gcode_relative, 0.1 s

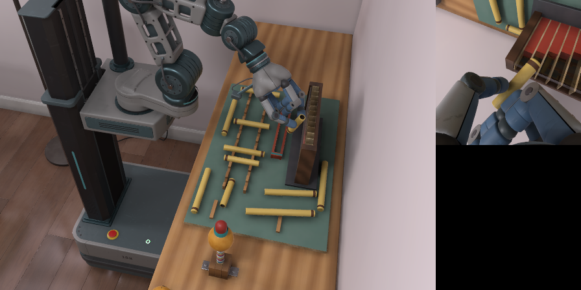R 572 -186 1069, 65 -37 -66, 56 83 9, 12, tips 0 -12 158, -23 0 95, 0 19 158, 17 0 123. Base. Camera 552 -1054 1877, -14 67 -73, 98 21 1

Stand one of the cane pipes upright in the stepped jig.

G91 G1 X7.7 Y-2.8 Z4.4 A-3.2 B-3.8 C-0.1 S0.0
